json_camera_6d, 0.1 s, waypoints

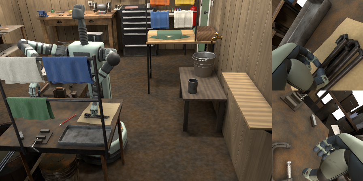R -750 26 1790, 5 87 48, -25 48 -84, 39, tips 12 13 104, 18 65 105, 3 65 105, -11 65 102. L -307 186 1751, 5 88 48, 20 -48 85, 0, tips 15 -29 90, 16 -46 91, 5 -38 54, -8 -36 48. Base. Camera 1724, -4 -88 -47
{"right": {"position": [-0.750, 0.026, 1.790], "rotation": [0.966, 0.083, -0.246, -0.255, 0.477, -0.841], "gripper": 0.039, "thumb": [0.012, 0.013, 0.104], "index": [0.018, 0.065, 0.105], "middle": [0.003, 0.065, 0.105], "ring": [-0.011, 0.065, 0.102]}, "left": {"position": [-0.307, 0.186, 1.751], "rotation": [-0.979, -0.052, 0.199, 0.200, -0.479, 0.855], "gripper": 0.000, "thumb": [0.015, -0.029, 0.090], "index": [0.016, -0.046, 0.091], "middle": [0.005, -0.038, 0.054], "ring": [-0.008, -0.036, 0.048]}, "base": [0.000, 0.000, 0.000]}

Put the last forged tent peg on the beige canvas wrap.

{"right": {"position": [-0.750, 0.026, 1.790], "rotation": [0.966, 0.083, -0.246, -0.255, 0.477, -0.841], "gripper": 0.040, "thumb": [0.012, 0.013, 0.104], "index": [0.018, 0.065, 0.105], "middle": [0.003, 0.064, 0.105], "ring": [-0.011, 0.066, 0.102]}, "left": {"position": [-0.305, 0.189, 1.751], "rotation": [-0.977, -0.057, 0.207, 0.209, -0.476, 0.854], "gripper": 0.000, "thumb": [0.015, -0.032, 0.089], "index": [0.017, -0.043, 0.089], "middle": [0.005, -0.037, 0.055], "ring": [-0.008, -0.035, 0.049]}, "base": [0.000, 0.000, 0.000]}
